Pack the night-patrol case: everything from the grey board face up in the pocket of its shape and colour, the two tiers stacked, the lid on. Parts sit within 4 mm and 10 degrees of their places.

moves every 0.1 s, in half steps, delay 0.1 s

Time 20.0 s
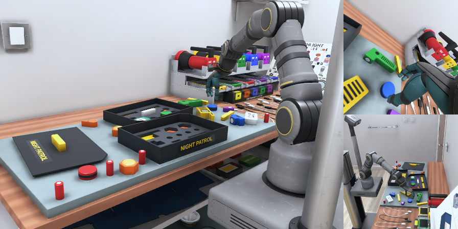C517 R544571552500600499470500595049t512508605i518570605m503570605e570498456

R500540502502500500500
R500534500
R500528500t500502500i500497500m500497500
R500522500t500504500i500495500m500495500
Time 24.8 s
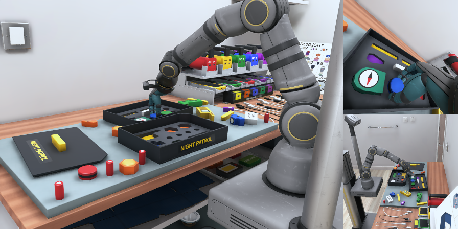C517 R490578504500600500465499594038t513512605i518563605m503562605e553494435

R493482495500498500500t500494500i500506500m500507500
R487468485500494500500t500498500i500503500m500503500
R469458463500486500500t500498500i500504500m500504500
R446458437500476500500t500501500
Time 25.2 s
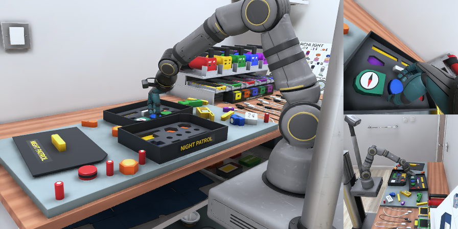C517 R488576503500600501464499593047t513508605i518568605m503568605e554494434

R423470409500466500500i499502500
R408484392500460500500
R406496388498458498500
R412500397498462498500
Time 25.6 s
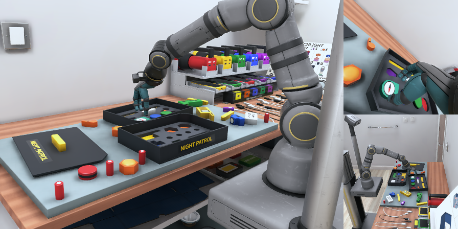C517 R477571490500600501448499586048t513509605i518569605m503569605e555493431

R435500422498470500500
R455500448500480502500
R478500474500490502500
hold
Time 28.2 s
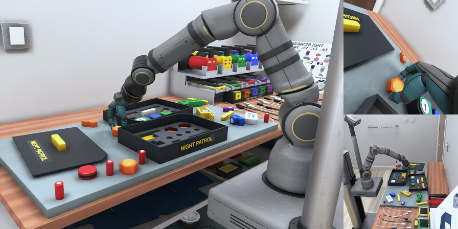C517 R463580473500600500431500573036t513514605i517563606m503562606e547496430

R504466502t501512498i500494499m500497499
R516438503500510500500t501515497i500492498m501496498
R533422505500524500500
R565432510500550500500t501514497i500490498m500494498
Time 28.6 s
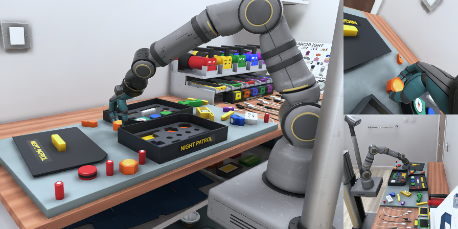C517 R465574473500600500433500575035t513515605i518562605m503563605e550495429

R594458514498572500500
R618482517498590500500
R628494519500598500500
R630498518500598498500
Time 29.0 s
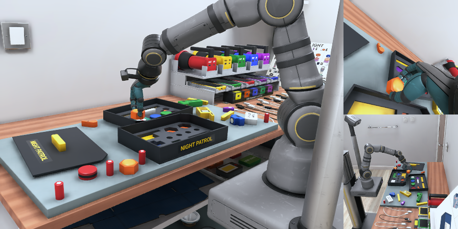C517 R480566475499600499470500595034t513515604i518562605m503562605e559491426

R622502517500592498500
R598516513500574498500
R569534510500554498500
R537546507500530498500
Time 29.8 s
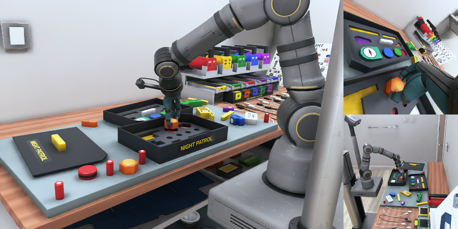C517 R503575478500600500529500596034t513515604i518562605m503562605e562490425

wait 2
R502500502
R502504502500496498500
R502508504
R500510502
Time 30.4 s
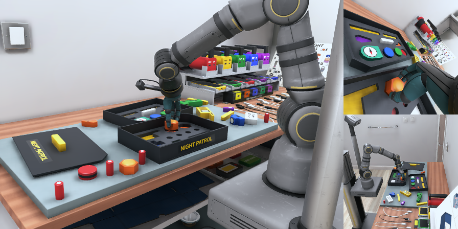C517 R503575478500600500528500596034t513515604i518562605m503562605e561490425

R500510502
R500510502
R500512502
R500512502
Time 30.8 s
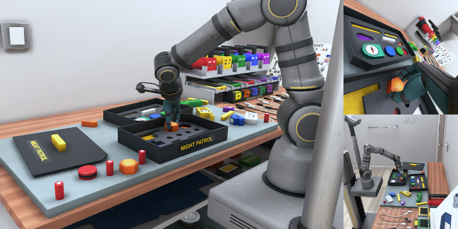C517 R503577478501600500528500596034t513515604i518562605m503562605e560490425

R500510502
hold
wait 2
Rt500507499i500495500m500497500
R500500500500498500500t500501500i500500501m500499500
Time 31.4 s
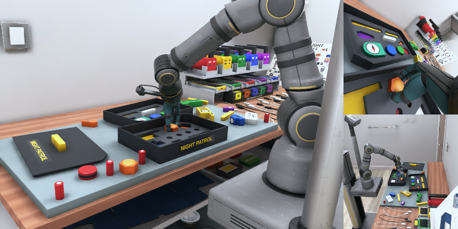C517 R503579478501600500528500596034t513515604i518562605m503562605e559490426

Rt500499500i500501500m500501500
Rt500499500i500502500m500502500
Rt500498500i500503500m500503500
R500498502t500497500i500503500m500503500
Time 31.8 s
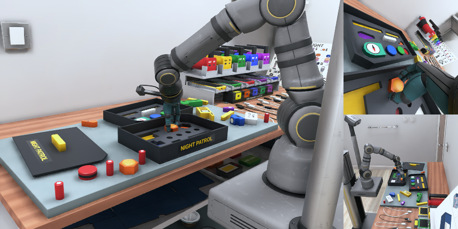C517 R503579478501600500527500596038t513513605i518563605m503563605e560490425

R500486500t500496500i500506500m500505500
R497470492500496500500t500504500i500497500m501497500
R491452469500486502500t500506500i500495500m501495500
R483446441500472500500i500495500
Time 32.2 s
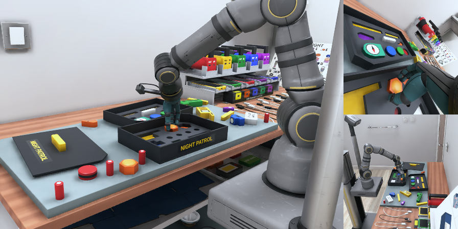C517 R503577478501600500526500596044t513511605i518567606m503567605e561490425

R469458406500458500500t500505500i500495500m500495500
R461476379500446500500t500504500m500496500
R453492360498436500500i500497499m500499499
R452498352498432500500t500508498i500494498m500497499
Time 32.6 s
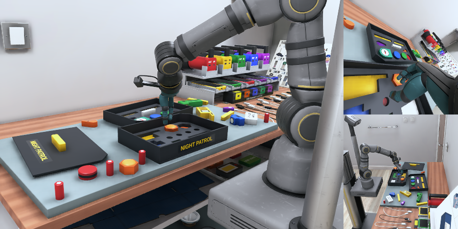C517 R498569464500600501505499600030t513518605i518560606m504560605e569488423

R452500352498432500500t500501500i500498500m500499500
R453500358500436500500t500505499i500497500m500498500
R461500379500446500500t500507498i500495499m500497499
R467500405498456500500t500499500i500502500m500501500
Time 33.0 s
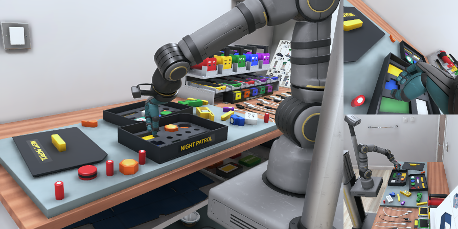C517 R490569438500600501465499594023t513522604i518556605m504558605e572488421

R481506442498472500500
R489510469
R497510490m500501501
R500506500498498500500
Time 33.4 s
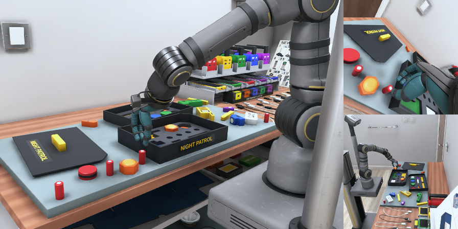C517 R486570425500600501447500585024t513522604i518558605m504559605e571488419

hold
hold
hold
R500512504
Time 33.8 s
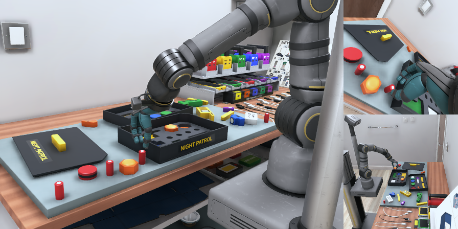C517 R486571424500600500446500584025t513521604i518558605m504559606e570488419

R498526504
R498534504
R500534504t500502501i500499501m500497500
R502526502t500504501i500496501m500494500
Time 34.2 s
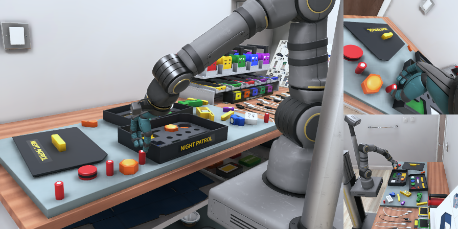C517 R486574424500600500446500584025t513521604i518558605m504559606e569488419

R502520502t500504500i500496500
Rt500505500i500493500m500494500
Rt500506500i500493500m500494500
Ri500494500m500494500
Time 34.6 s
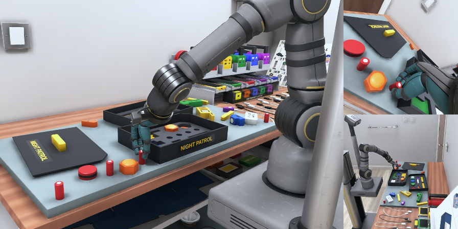C517 R486578424500600500446500584017t513525605i518554606m504553606e567489419

R500496502t500503500i500495500m500494500
R500484502t500504499i500496499m500499499
R500466502t500509497i500494498m500498498
R500440504t501513495i499492496m500498497
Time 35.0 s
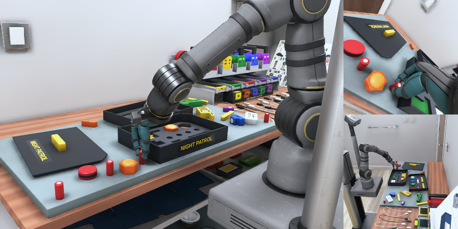C517 R486578424500600500446500584011t513526605i518550606m504549606e567488419

R503424508500502500500m500497498
R510434525500508500500t501513496i499491497m500495498
R523456550500514500500
R538482587500522500500t501512497
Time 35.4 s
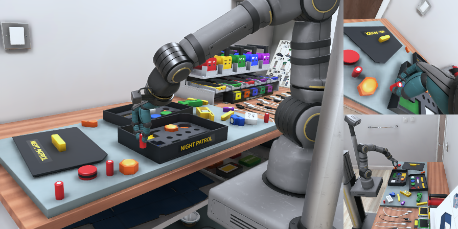C517 R486567426500600500447500585009t513528604i518549605m504550605e573488420

R553494618500530500500
R562498635500536500500
R563502637500538500500
R555518616502532498500
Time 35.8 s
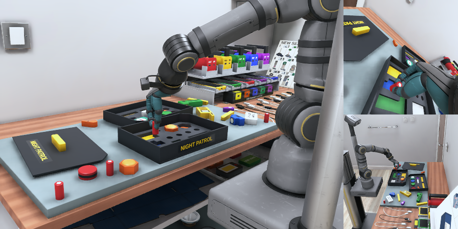C517 R494564443500600500462500592009t512527605i518549606m503549605e579487422

R540534587502524498500
R523546550
R510544525500506500500
R503532508
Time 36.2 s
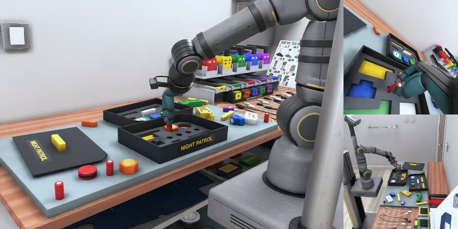C517 R502569460500600500477500597009t512527605i518549606m503549605e580487423

hold
hold
hold
hold
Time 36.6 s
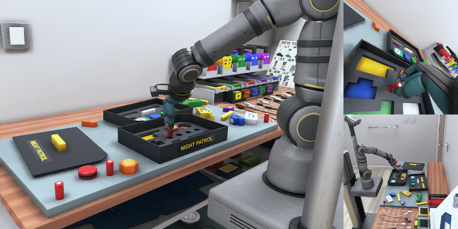C517 R502573461500600500477500597009t512527605i518549606m503549605e578487423

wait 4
R500500502500500502500
R500504502499500506500
R500508502499500508500
R500510502
R500510502
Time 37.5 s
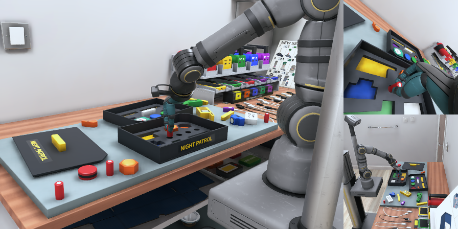C517 R502574461498600499477500597009t512527605i518549606m503549605e578487423

R500510502
R500510502
R500510502
R500510502t502513496m500496499
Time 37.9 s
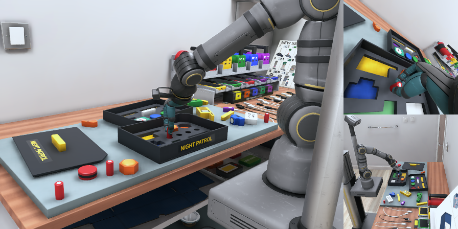C517 R502576461497600499477500597009t512527605i518549606m503549605e577487423

R498510502
R498508502
hold
hold
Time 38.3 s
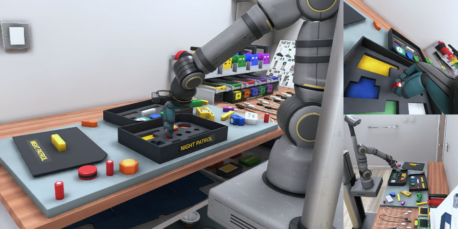C517 R502577461497600499477500597009t513527605i518549606m503549606e576487423

hold
Rt501507498i500496498m500498499
R500500502t499500500i500499500m500499500
Rt500499500i500501500m500501500
Rt500498500i500502500m500502500
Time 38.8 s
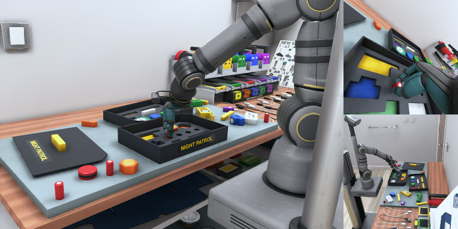C517 R502577461497600499477500597010t513527605i518549606m503549606e576487423

Rt500498500i500502500m500503500
R500496500t500501500i500499500m500500499
R500482500t500496500i500506500m500506500
R498466496500498500500t500491500i500510500m500510500
R484456481500496500500t500486499i500516499m500514500
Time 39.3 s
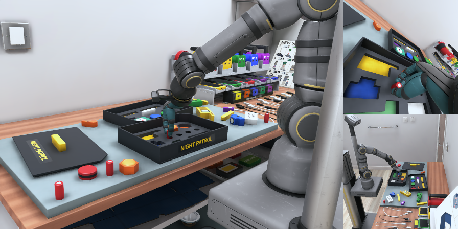C517 R502576460497600499477500597017t512524605i518553606m503553605e577487423

R466454459500492500500t500486500i500515500m500515500
R437468429500486498500
R417484403500482498500t500495500
R401496382500480498500
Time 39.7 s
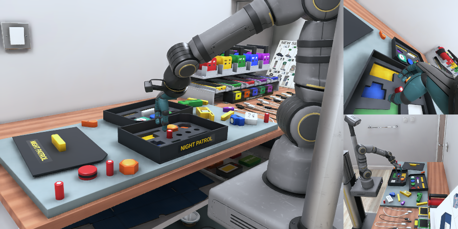C517 R495569452497600500472500596047t512509605i518569606m503569606e578487422

R394500373500478498500
R392500369500476498500
R392500371500476498500
R394500373500476498500
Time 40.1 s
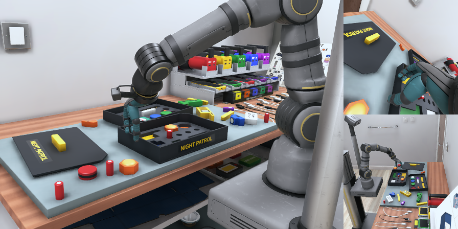C517 R477569430499600500460500591049t512509605i518570606m503570606e563489420

R401500380500478500500e414540460
R419500401500482500500
R439500427500486500500
R464504459
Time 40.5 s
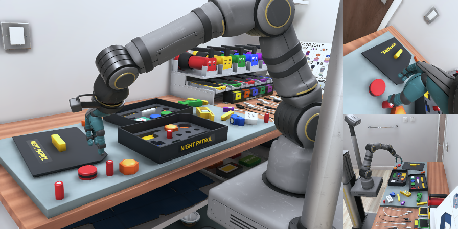C517 R460569410500600500449500586049t512509605i518570606m503570606e548496413

R482510482
R496510496
hold
R500500504
